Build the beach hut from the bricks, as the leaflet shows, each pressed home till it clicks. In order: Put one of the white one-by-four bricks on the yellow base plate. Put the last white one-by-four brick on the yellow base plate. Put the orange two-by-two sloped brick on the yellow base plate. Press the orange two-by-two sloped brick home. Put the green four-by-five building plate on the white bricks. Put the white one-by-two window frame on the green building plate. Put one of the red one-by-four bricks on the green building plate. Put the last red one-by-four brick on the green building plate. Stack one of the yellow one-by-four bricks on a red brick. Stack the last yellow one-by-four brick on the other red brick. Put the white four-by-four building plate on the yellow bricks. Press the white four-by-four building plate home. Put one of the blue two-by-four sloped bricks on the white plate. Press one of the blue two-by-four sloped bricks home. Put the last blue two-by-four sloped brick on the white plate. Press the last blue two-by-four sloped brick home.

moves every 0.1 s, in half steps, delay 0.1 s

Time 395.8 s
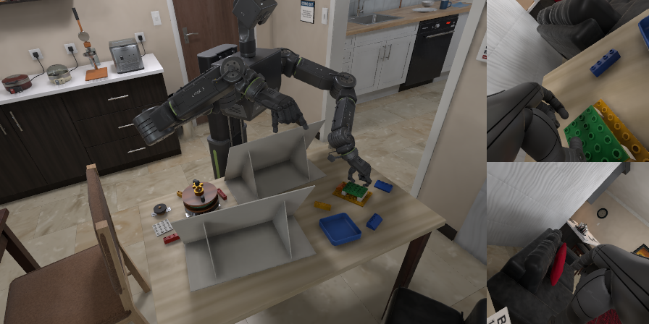C535 R522589416528594481577466446056t512493604i512585605m505536562r491534555l482533550e425592439 L597687469505600501425503566022t515484597i513435600m506463562r492466556l482467550e596619554

Lt499518501
Lt498510498i500495498
hold
Li500496499
hold
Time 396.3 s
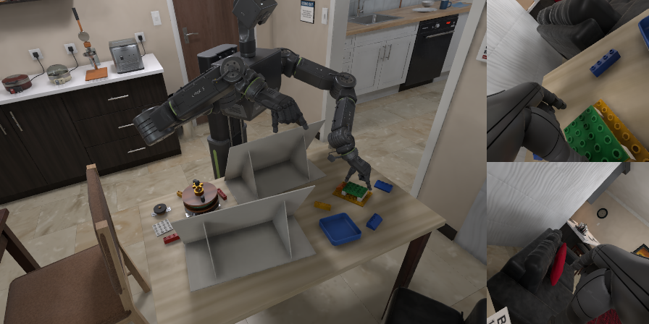C535 R522589416528594481577466446056t512493604i512585605m505536562r491534555l482533550e425592439 L597687469505600501425503566058t513510603i512415605m506463562r492466556l482467550e596619554

hold
hold
L502480512498502502500
L508466528496504504500t500493502i500502501
L521466562494508506500t500487501i500508501
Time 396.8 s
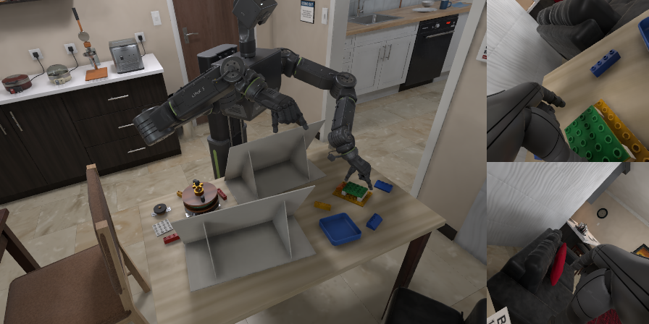C535 R522589416528594481577466446056t512493604i512585605m505536562r491534555l482533550e425592439 L597684471504600500426503567060t513510603i512411604m506463562r492466556l482467550e598618557

L531482596494510508500t500484501i500511501
L539494622492512510500i500512501e539482634
L543498632492512512500t500491500i500508499e529480642
L543498634492512512500i500508499e519472648
L541498634492514512500t500493500i500501500r500500499
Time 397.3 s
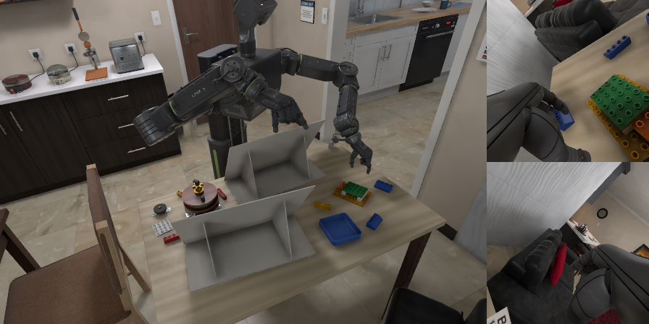C535 R522589416528594481577466446056t512493604i512585605m505536562r491534555l482533550e425592439 L604682491498600495431502572035t513493605i513426606m506463562r492466556l482467550e605615577

L535500636492514510500t500498500i500501500r499500500
L523502640492514512500t500501500i500502500r499500500
L507502640492512512500t500497500i500508500m500500499r500500499l500500499
L491500640492512512500t500501500i500501500m499500500r501500500l500501500
L475500636492514512500t500498500i500502500e449466624
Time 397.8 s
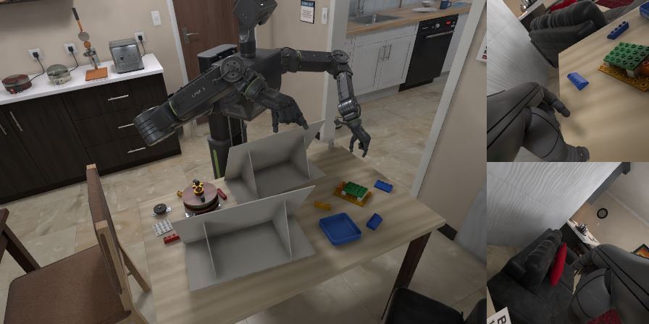C535 R522589416528594481577466446056t512493604i512585605m505536562r491534555l482533550e425592439 L610682519489599490438501578028t513489605i512433605m506463562r491466555l482467549e603610609

L461502634494514512500t500502500i500498500r500500501l500500501
L453502630494514514500m500500501
L451502630494512514500
L451500624494512512500
L453500616494512512500
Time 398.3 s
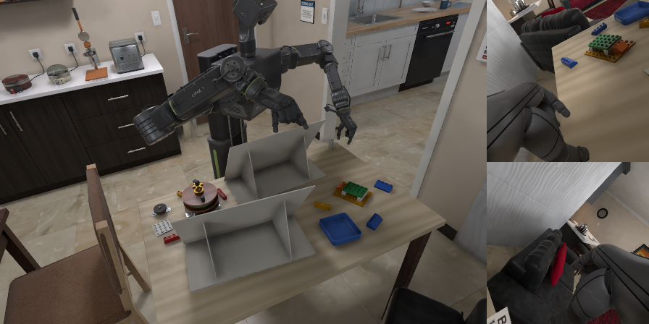C535 R522589416528594481577466446056t512493604i512585605m505536562r491534555l482533550e425592439 L602682548479597486446500584030t513490605i512431606m505463563r492466556l482467550e590603635

L461500592494510510500
L473502568
L484502538498504504500
hold
L496500506
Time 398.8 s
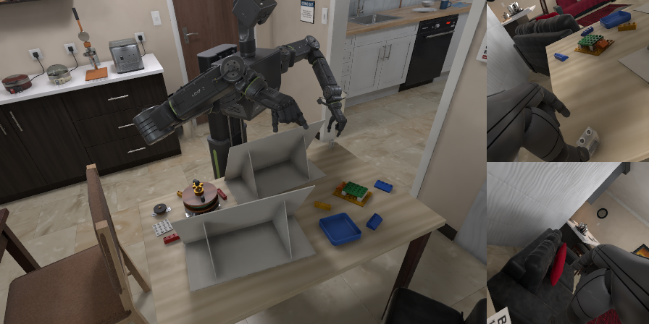C535 R522589417528594481577466446056t512493604i512585605m505536562r491534555l482533550e425592438 L595682564474595484450501587030t513490605i512431606m505463563r492466556l482467550e576599649

hold
hold
L498498500500512496500
L496498498502526492500
L496498496502538490500
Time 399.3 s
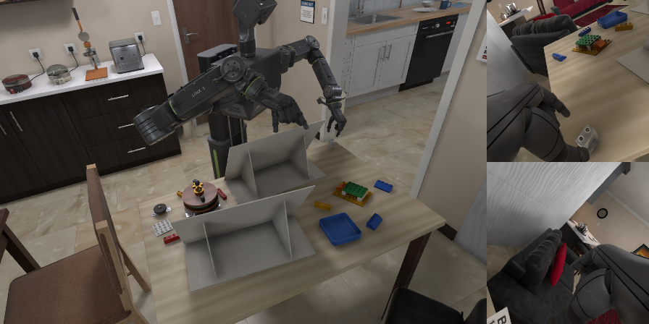C535 R522589416528594481577466446056t512493604i512585605m505536562r491534555l482533550e425592438 L595682564474595486453501588030t513490605i512431606m505463563r492466556l482467550e575599650

L496500496502542490500
L496500496502544488500
L496498496502544488500
L494498496502544488500
L494498498502544488500
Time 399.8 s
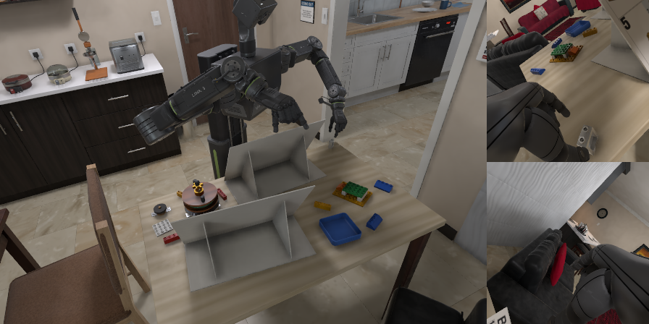C535 R522589416528594481577466446056t512493604i512585605m505536562r491534555l482533550e425592438 L594682564479598495483502599030t513490605i512431606m505463563r492466556l482467550e578600647

L494500498500544488500
L496498498500544488500
L496498496498544488500
L494498496498544488500
L494500498498544488500
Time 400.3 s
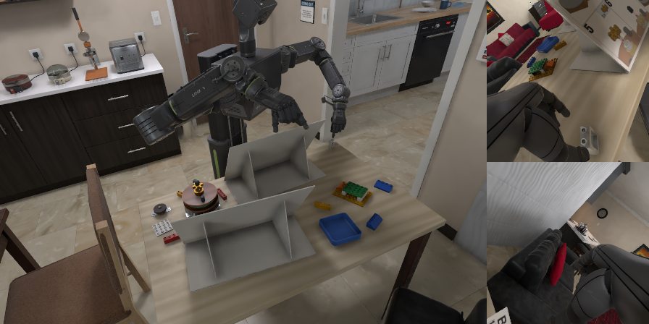C535 R522589416528594481577466446056t512493604i512585605m505536562r491534555l482533550e425592438 L594682563487599500517502599030t513490605i512431606m505463563r492466556l482467550e582600644

L494500498498544488500
L496498498498544488500
L496498498498542488500
L496498498498540488500
L496500500498534490500
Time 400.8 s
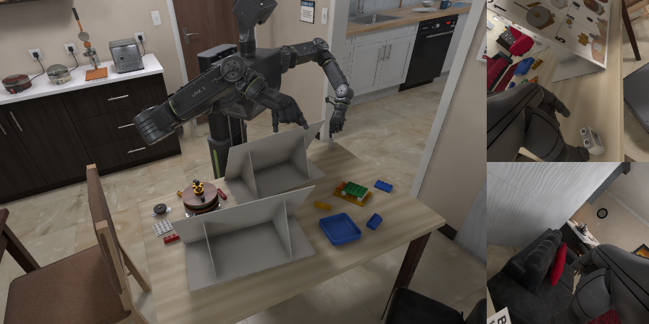C535 R522589416528594481577466446056t512493604i512585605m505536562r491534555l482533550e425592438 L593682562496600501548501588030t513490605i512431606m505463563r492466556l482467550e585601641

L496500500498524494500
hold
hold
hold
L498514502e508498494
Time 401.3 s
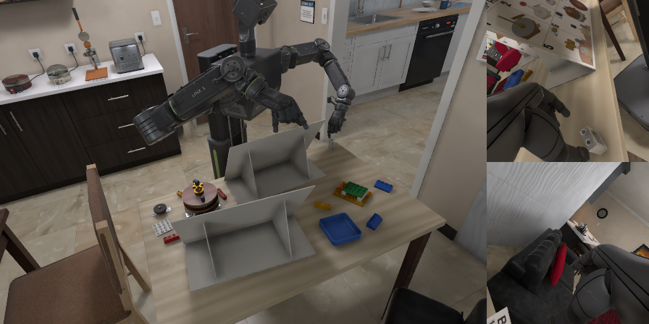C535 R522589416528594481577466446056t512493604i512585605m505536562r491534555l482533550e425592439 L593682562500600500559500581030t513490605i512431606m505463563r492466556l482467550e587601639

L500528502e514500486
L500546500
L500554500
L498550500
L498540502
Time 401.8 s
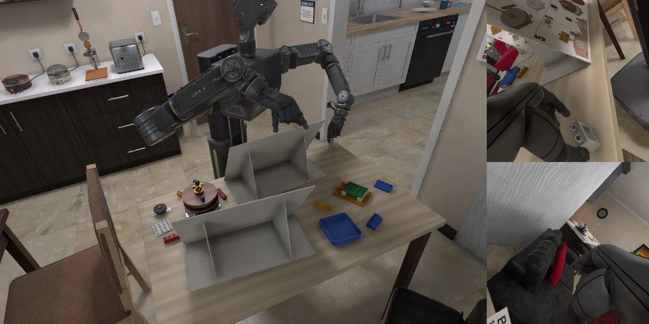C535 R522589416528594481577466446056t512493604i512585605m505536562r491534555l482533550e425592438 L593691562500600500559500581030t513490605i512431606m505463563r492466556l482467550e590603635

L498522502
L498510502
hold
Lt500497500i500503500
Lt500495500i500505500
hold
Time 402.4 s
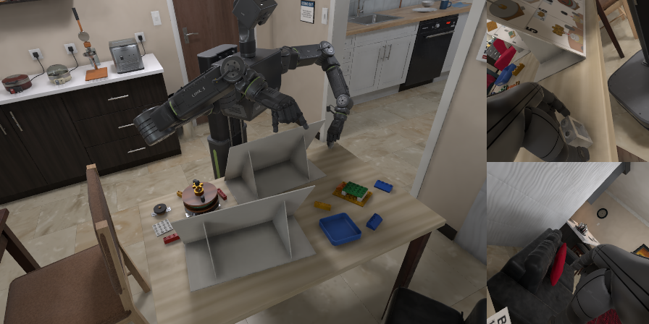C535 R522589416528594481577466446056t512493604i512585605m505536562r491534555l482533550e425592438 L593694562500600500559500581029t513490605i512432606m505463563r492466556l482467550e591604634

Lt500495500i500505500
Lt500495500i500506500
Li500506500
Lt500495500i500506500
Lt500495500
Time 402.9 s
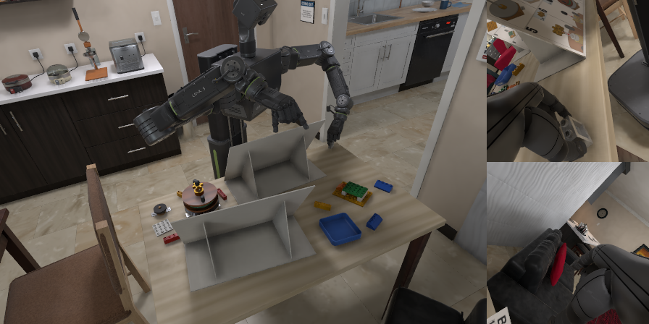C535 R522589416528594481577466446056t512493604i512585605m505536562r491534555l482533550e425592438 L593694562500600500559500581018t513482605i513439606m505463563r492466556l482467550e591604634

Lt500493498i501508498m500500499r500500499l501500499
Lt501486496i502515496m500500497r500500497l501500498
Lt502480494i503520493
Lm500500497l501500498
Lt502480494i503520493m500500497r500500498l501500498
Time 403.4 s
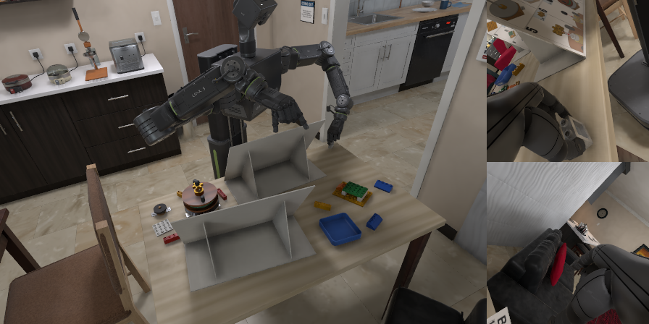C535 R522589416528594481577466446056t512493604i512585605m505536562r491534555l482533550e425592438 L593694562500600500559500581015t513481604i513442605m505463560r492466553l482467548e591604634

Li502519494r500500498
Lm500500497r500500498l500500498
hold
L500496500m500500498r500500498l500500498
L500480500m500500498r500500498
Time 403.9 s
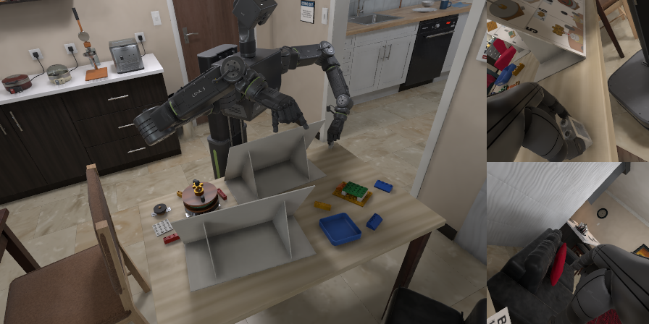C535 R522589416528594481577466446056t512493604i512585605m505536562r491534555l482533550e425592438 L593694562500600500559500581015t513480604i512442605m505463556r492467551l482467546e591604634

L502462496
L512450472500496500500m500500498r500499498l500499499
L524450444500492500500
L537456418500488500500
L545462404498486500500
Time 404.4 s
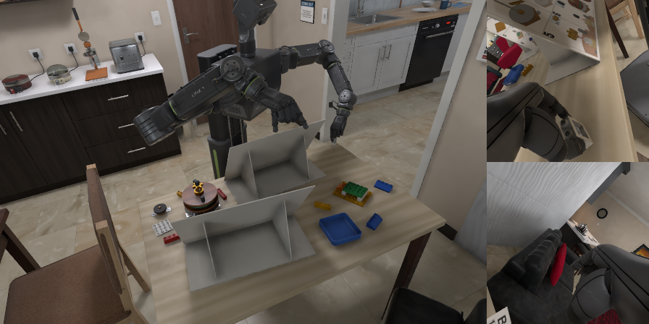C535 R522589417528594481577466446056t512493604i512585605m505536562r491534555l482533550e425592438 L596686556500600500557500582015t513480604i512442605m505463553r492466548l482466544e591602634

L549466396498484498500m500499499r500499499l500499499e547494426
L547468394498484498500e545490422
L547468394498482498500e543488416
L547468396498484498500
L545470400498484498500t501480495r499499499
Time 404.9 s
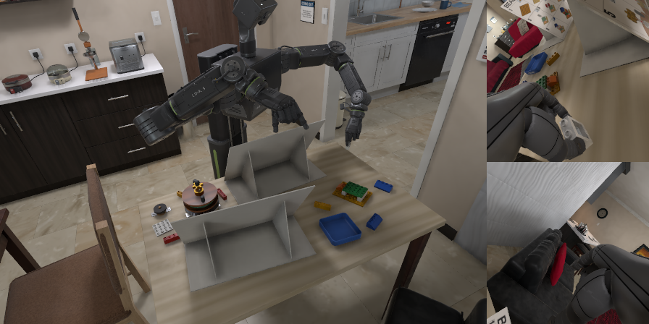C535 R522589416528594481577466446056t512493604i512585605m505536562r491534555l482533550e425592438 L606679534500600500547500589015t513480604i512442605m505462552r492465547l482465543e601601618

L541472410500486498500
L533478428500488498500
L524482448498490498500
L512490472
hold
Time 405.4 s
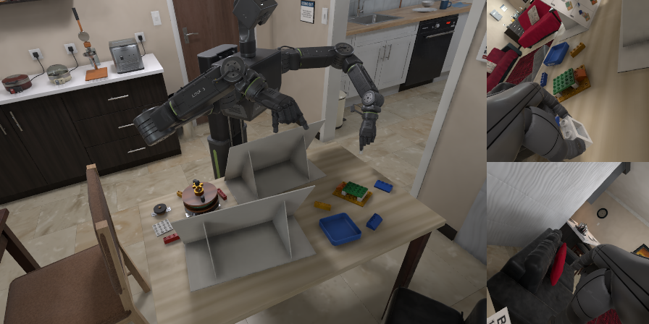C535 R522589416528594481577466446056t512493604i512585605m505536562r491534555l482533550e425592438 L613674517500600500538500592016t513481605i512442605m505462552r491464547l482465543e606600603

hold
hold
hold
B501499496
B505497483
B509494465
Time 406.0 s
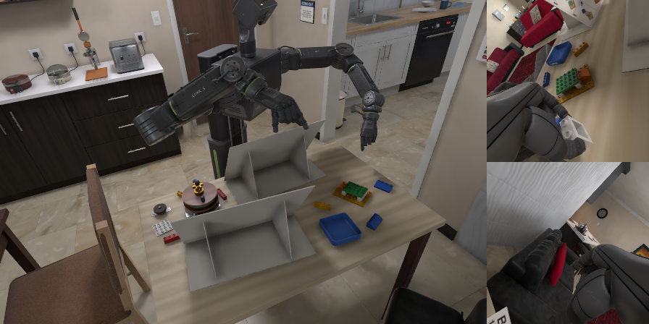C535 R521589416528594481577466446056t512493604i512585605m505536562r491534555l482533550e425592439 L614674515501600499538500593016t513481605i512442605m505462552r491464547l482465543e606600601

B514490448
B516488437
B518487433
B517488435
B515489444
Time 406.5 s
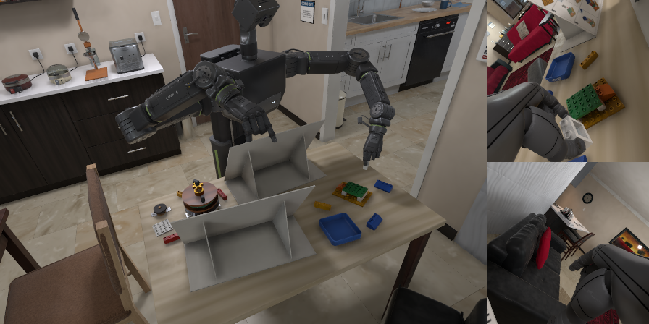C535 R499590404524594476566466433056t512493604i512585605m505536562r491534555l482533550e408592443 L607674485501600499554500584016t513481605i512442605m505462552r491464547l482465543e615600571

L500498504500500500500 B510492458
B506496477
hold
hold
hold
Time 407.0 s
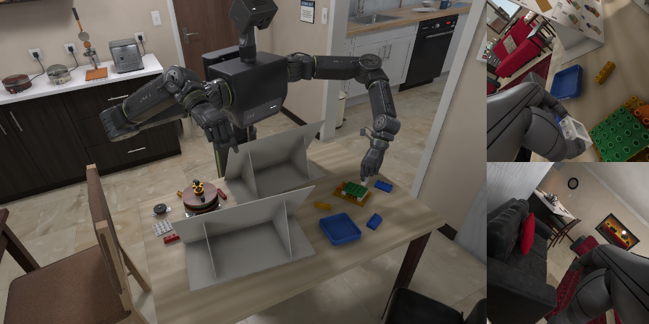C535 R481589398521594473557466425056t512493604i512585605m505536562r491534555l482533550e396592449 L599674464501600499564500577016t513481605i512442605m505462552r491464547l482465543e618600549

hold
hold
L498478500
L500466504
L502498506
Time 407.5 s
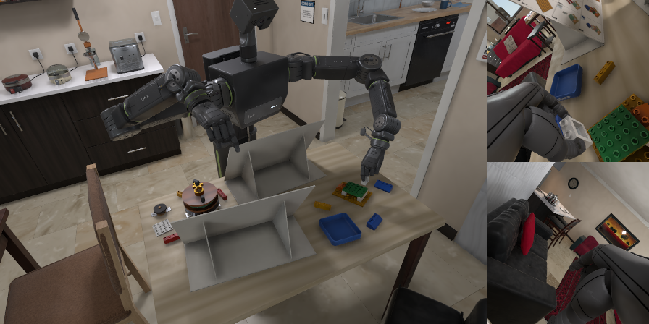C535 R482589398521594473557466425056t512493604i512585605m505536562r491534555l482533550e396592449 L600673465501600499564500577016t513481605i512442605m505462552r491464547l482465543e618600549

L504550508500498500500
L502576504t500480494
L502568502
L500540502e496518488
Le498506492
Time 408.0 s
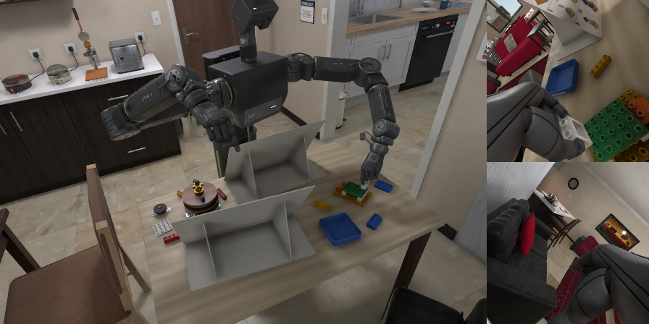C535 R482589398521594473557466425056t512493604i512585605m505536562r491534555l482533550e396592449 L600681465501600500563500577016t512480605i512442605m505462552r491464547l482465543e618604549

hold
hold
hold
L500506500502500502500
L498510500504498502500
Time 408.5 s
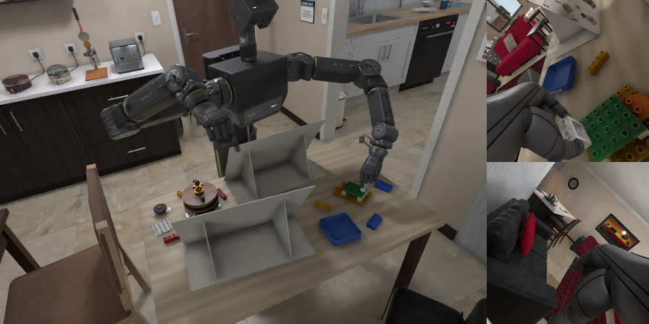C535 R482589398521594473557466425056t512493604i512585605m505536562r491534555l482533550e396591449 L600683465501600499563500577016t511480604i512442605m505462552r491464547l482465543e618605548

L498512500
L498510502t503480494
L498508502
L498508502
L500508502
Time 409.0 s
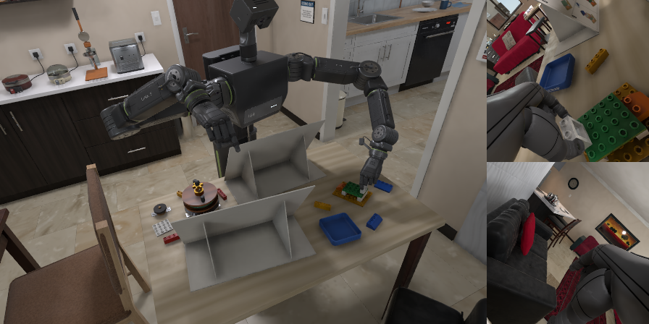C535 R482589398521594473557466425056t512493604i512585605m505536562r491534555l482533550e396591449 L600685465500600501563499578016t512480605i512442605m505462552r491464547l482465543e617606547

L500512502
L500512502
L500512502
hold
hold
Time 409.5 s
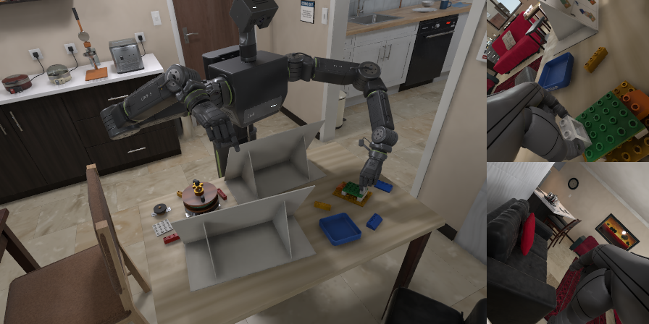C535 R482589398521594473557466425056t512493604i512585605m505536562r491534555l482533550e396591449 L600687465500600501563499578016t512481604i512442605m505462552r491464547l482465543e617607546

L500504502
L500502502
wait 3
L500502502t501490498i501510498
Lt501500500i500501500
Lt500501500i500499500
Lt500501500i500498500
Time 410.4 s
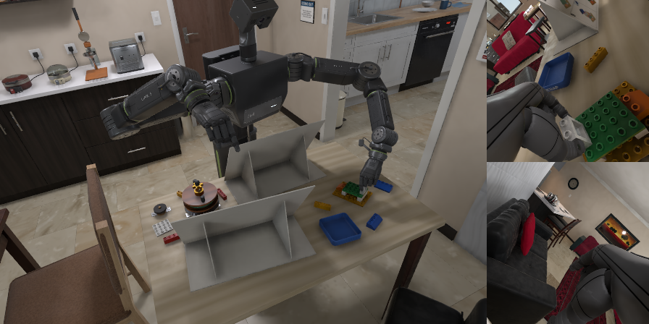C535 R482589398521594473557466425056t512493604i512585605m505536562r491534555l482533550e396591449 L600686465500600501563499578017t512482604i512442605m505462552r491464547l482465543e617607546

L500500502t500502500i500498500
Lt500502500i500498500
Lt500506500i500494500m500501504r500501503l500500501
Lt500505500m500502506l500502505
Lt501503500m500501507r500501506l500501503
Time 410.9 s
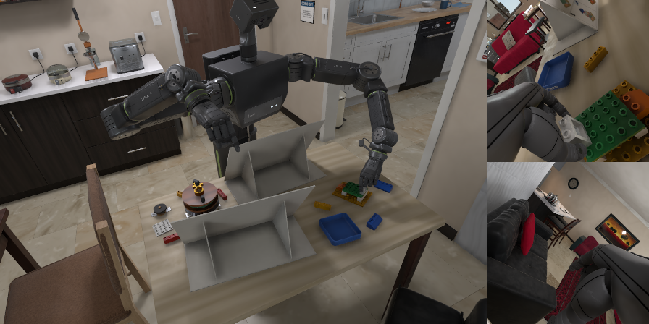C535 R482589398521594473557466425056t512493604i512585605m505536562r491534555l482533550e396591449 L600687465500600501563499578024t512486604i512436605m505463554r491465548l482465544e617607546

Lm500500505
Lm500500504l501501502
Lr500500502l501501503
Lr500500502
hold
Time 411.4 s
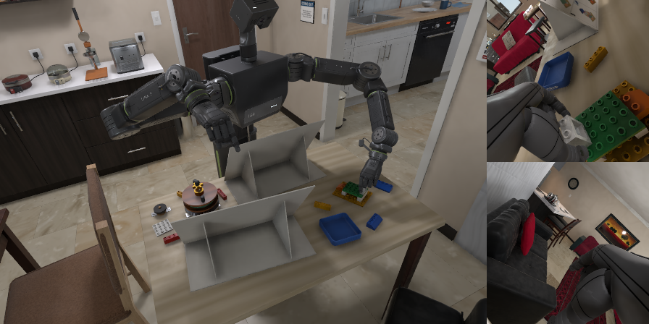C535 R482589398521594473557466425056t512493604i512585605m505536562r491534555l482533550e396591449 L600687465500600501563499578026t513488604i512434605m505464562r491466554l482467549e617607546

L498496502l500500501
Lr500501501
L500484502
L500466502
L500448502
L498442502e506468510
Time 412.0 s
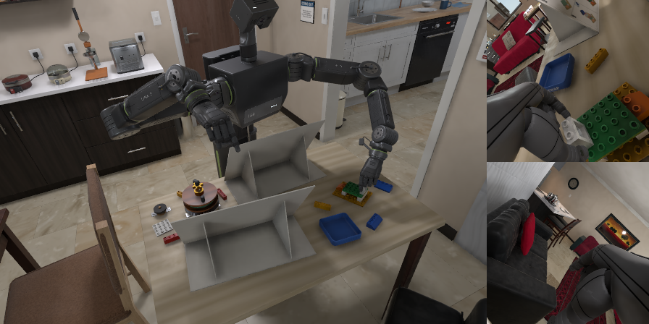C535 R482589398521594473557466425056t512493604i512585605m505536562r491534555l482533550e396591449 L600684465500600501563499578026t513488604i512434605m505464562r491466556l482467550e617606547

L500452502500500502500e504472508
L500472502
L500488502
hold
hold
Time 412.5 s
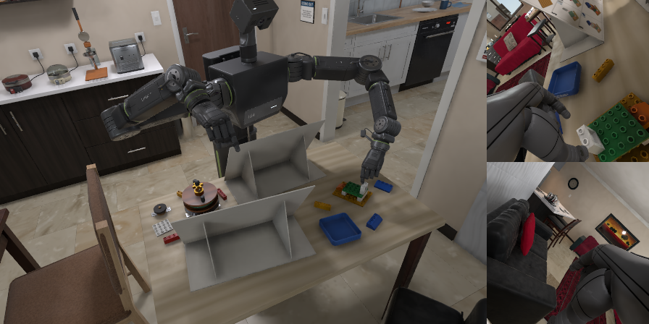C535 R482589398521594473557466425056t512493604i512585605m505536562r491534555l482533550e396592449 L600676465499600501563500578026t513488604i512434605m505464562r491466556l482467550e618601549

R488514508500494502500 L504480512498492500500
R474534512502486502500t500501500i500499500 L512460524494482500500
R456560520504476504500 L520432538492470502500
R442578526504468506500 L526414550490464504500
R434592529506462508500 L530402554490458504500
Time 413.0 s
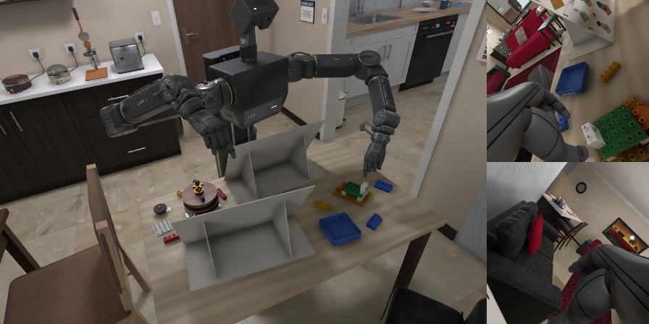C535 R477596400521595476564468430053t512494604i512582606m505536562r491534555l482533550e392593455 L602669469499600498553503585026t513488604i512434605m505464562r491466556l482467550e619598555

R430598529506458510500 L530400556488456504500e487462602
R428602527506458510500e471516576 L532400554488456504500
R428602529506458510500e479522566 L530400554488456504500
R428602529506458508500e486528552 L530398556490456504500
R428602529506458510500e488526544 L530398556490456502500
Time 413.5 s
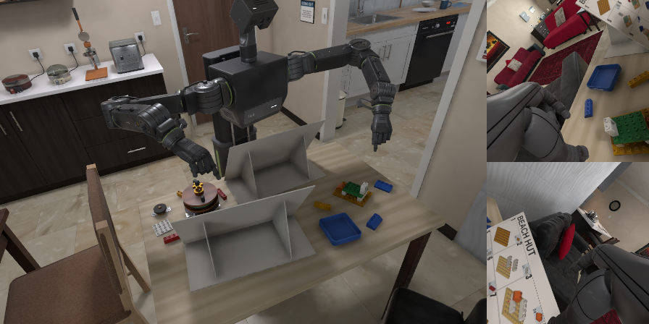C535 R462618406520597487584476452052t512494604i513581606m505536562r491534555l482533550e384595474 L609647480498599488523512597026t513488604i512434605m505464562r491466556l482467550e616591578

R428602529504458510500e494526532 L532398556490456502500
R428604529504458512500 L532400556490456500500
R430602531502458512500 L530398556490456500500
R430604531502458512500 L530398556490456498500
R430602531500458512500 L530398554490456496500
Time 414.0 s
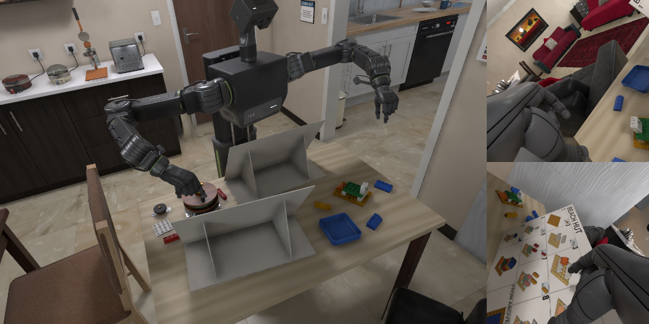C535 R447641413516599496596483480052t512494604i513581606m505536562r491534555l482533550e382601482 L616625492503598480491520597026t513488604i512434605m505464562r491466556l482467550e609593596

R430602531500456512500 L530400554490454496500
R430602529500456512500 L530400554490454496500
R430604529498458512500 L530398554490454496500
R430604529498458514500e504496478 L530400554490456496500
R430602531498458514500e504488474 L530404552490458496500
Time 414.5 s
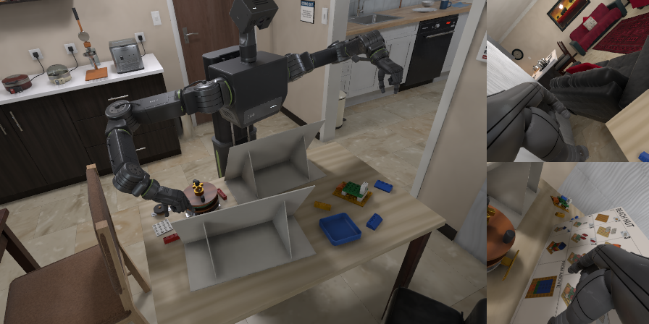C535 R432663419510600499599491511052t512494604i513581606m505536562r491534555l482533550e383603482 L623603503513596474460529587026t513488604i512434605m505464562r491466556l482467550e604596603

R432598531498460514500e508480458 L524420544492466496500
R438590527498462512500e508484462 L518440532494474496500
R450572520500470510500 L510464520498484498500
R462552516500478506500
R478528510500488504500 L502494504
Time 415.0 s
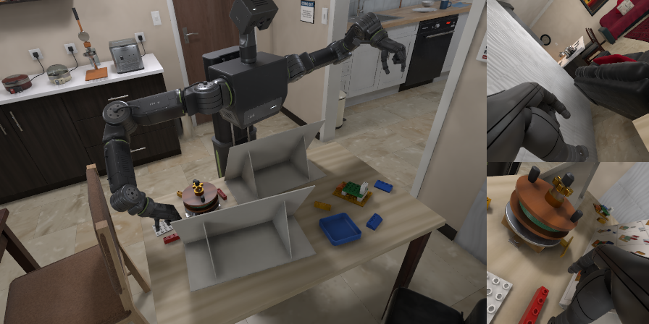C535 R419683425502600500593498538052t512494604i513581606m505536562r491534555l482533550e384601474 L628589510520594473443534575026t513488604i512434605m505464562r491466556l482467550e604596604

hold
R498502502
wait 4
L500500500
hold
hold
hold
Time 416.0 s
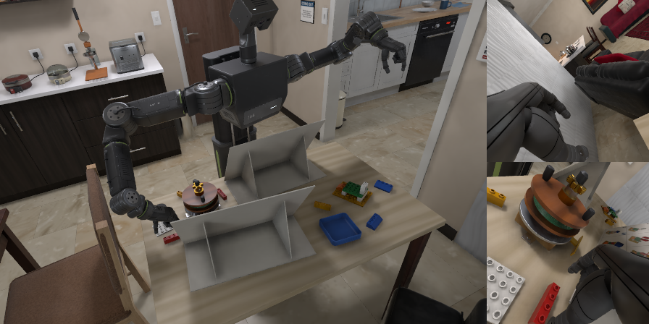C535 R417686426500600500591500541052t512494604i513581606m505536562r491534555l482533550e384601473 L628589510521594473443534575026t513488604i512434605m505464562r491466556l482467550e604596603

R502512498
R504528496500498500500
R504546494
R504554494
R502550496
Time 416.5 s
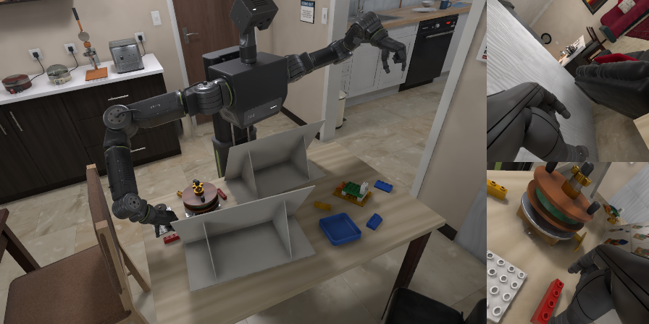C535 R417692425500600501591499542052t512494604i513581606m505536562r491534555l482533550e386603468 L628589510521594473443534575026t513488604i512434605m505464562r491466556l482467550e604596603

R502538498
R500522500 L500500502
hold
hold
Rt500503500i500502499
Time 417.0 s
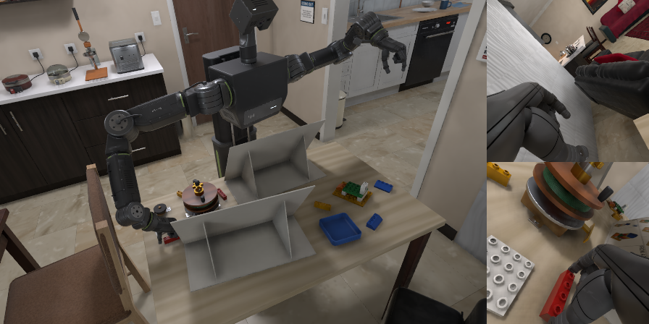C535 R418698425500600500591500542052t512494604i513581606m505536562r491534555l482533550e388604464 L628589510521594473443534575026t513488604i512434605m505464562r491466556l482467550e604596603

Rt500506500i500500499
Ri500500499
Rt500505500i500501499
Rt500505500i500503498
Rt500505500i500503498
hold
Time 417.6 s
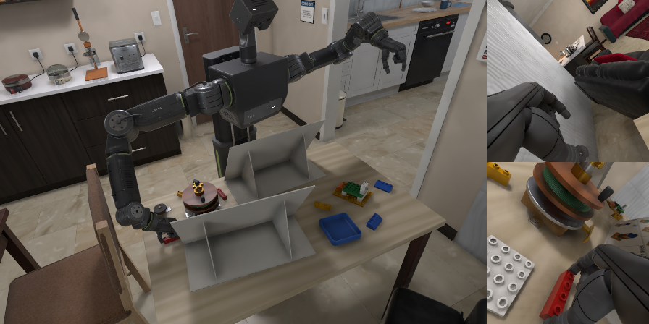C535 R418698425500600500591500542044t512501604i513578607m505536562r491534555l482533550e388604465 L628589510521594473443534575026t513488604i512434605m505464562r491466556l482467550e604596603

Rt501513500i501492501m500500498r500500498l501500499
Rt501522499i501481501m500500497l501500498
Rt501524499i501479501r500500498
Rt502526498i501480500m500500497r500500498l501500498
Ri501482500m500500497r500500498l501500498
Ri500483500r500500498
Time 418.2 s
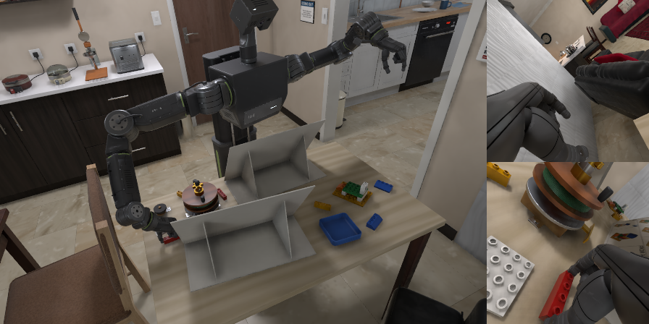C535 R418697425500600500591499542041t512502604i513574608m505536558r492534552l483533547e388604465 L628589510521594473443534575026t513488604i512434605m505464562r491466556l482467550e604596603

Ri500483500m500500497r500500498l500500498
hold
Ri501483500m500500498r500500498l500500498
hold
Ri501483500m500501498r500501498l500501498
hold
R498502500
hold
Ri501483500r500501499l500501499
hold
